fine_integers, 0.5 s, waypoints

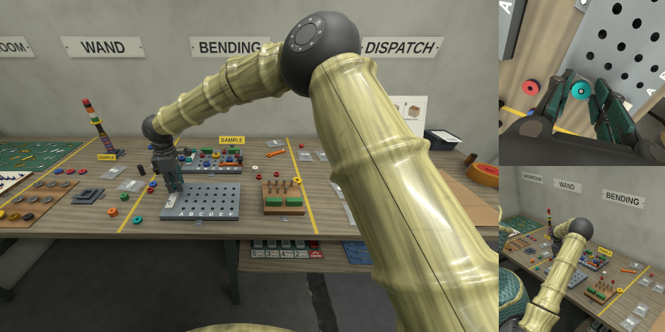R 628 353 838, 1 0 -100, -95 -32 -1, 35. Base. Head 7 37. Camera 136 11 1322, 79 10 -60, 12 -99 0
62835,35256,83759,-25515,18245,-80,3536,0,0,0,1213,6444

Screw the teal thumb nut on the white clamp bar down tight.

62964,35211,83806,-31175,3225,-62,3532,-3,0,0,1213,6443
